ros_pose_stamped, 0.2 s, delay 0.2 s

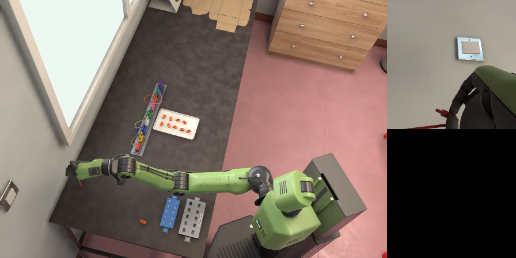R 770 -439 342, 55 -75 -37, 82 40 39, 0, tips 17 38 106, 19 56 108, 6 45 62, -10 43 56. Base. Camera 651 303 1669, -25 -48 -84, -93 35 7
pose: {position: {x: 0.7696, y: -0.4390, z: 0.3421}, orientation: {x: 0.527, y: 0.638, z: -0.140, w: 0.543}}
gripper: {position: 0.0000}
thumb: {thumb_x: 0.0174, thumb_y: 0.0383, thumb_z: 0.1064}
index: {index_x: 0.0191, index_y: 0.0560, index_z: 0.1081}
middle: {middle_x: 0.0064, middle_y: 0.0454, middle_z: 0.0623}
ring: {ring_x: -0.0100, ring_y: 0.0435, ring_z: 0.0558}
base: {forward: 0.0000, left: 0.0000, turn_left: 0.000}

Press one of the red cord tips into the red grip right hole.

pose: {position: {x: 0.7703, y: -0.4384, z: 0.3418}, orientation: {x: 0.527, y: 0.638, z: -0.140, w: 0.544}}
thumb: {thumb_x: 0.0180, thumb_y: 0.0453, thumb_z: 0.1031}
index: {index_x: 0.0202, index_y: 0.0491, index_z: 0.1040}
middle: {middle_x: 0.0064, middle_y: 0.0455, middle_z: 0.0622}
ring: {ring_x: -0.0099, ring_y: 0.0435, ring_z: 0.0558}
base: {forward: -0.0003, left: 0.0000, turn_left: -0.101}
